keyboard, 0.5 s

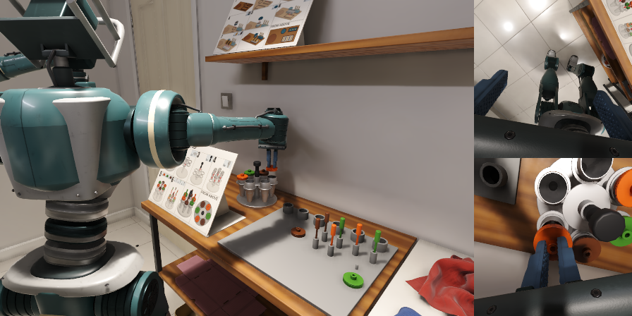R 146 346 1084, 0 100 -1, -95 0 32, 13. L -529 122 908, 0 100 0, 100 0 -8, 110. Base. Camera 511, 0 28 96, 100 1 0

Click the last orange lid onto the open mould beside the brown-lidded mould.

R> d2 f19 s1 i2 x13
